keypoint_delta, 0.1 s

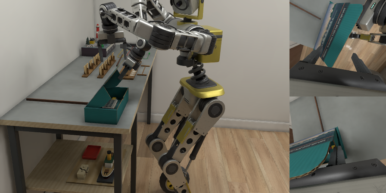R -109 492 1545, -54 84 5, 20 6 98, 2. L -130 352 1384, 9 99 9, 99 -10 10, 94. Base. Camera 1405, 1 36 93, 100 -3 0

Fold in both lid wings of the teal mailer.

R498502501506502503504502494 L512518545503500458503501499 B500500500
